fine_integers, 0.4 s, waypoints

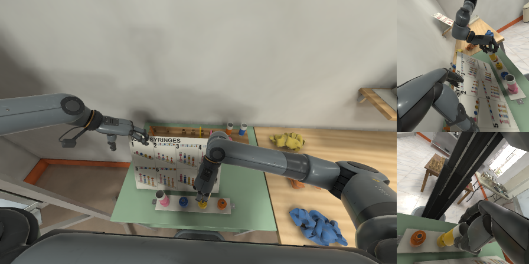R 301 -20 181, 0 0 -100, -90 43 0, 28, tips 17 23 123, 25 68 125, 6 68 125, -14 43 56. L 420 280 315, 0 0 -100, -34 94 0, 96, tips 17 12 122, 29 -106 123, 6 -107 125, -13 -40 66. Base. Camera 125 4 786, 61 3 -79, 5 -100 0
30092,-1961,18142,16702,-26556,-7,2818,1738,2316,12327,2541,6784,12473,560,6784,12454,-1354,4259,5633,41966,27989,31500,-5472,30927,-35,9600,1679,1249,12188,2904,-10580,12346,560,-10710,12468,-1309,-4003,6639,0,0,0

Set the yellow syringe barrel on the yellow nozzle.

28671,-705,15561,17955,-25720,1,1316,1957,4227,11821,2443,5698,12177,560,5968,12120,-1332,4180,5683,41961,27946,31503,-5471,30930,-48,9600,1687,1276,12236,2890,-10617,12388,560,-10728,12465,-1332,-4029,6598,3,0,2
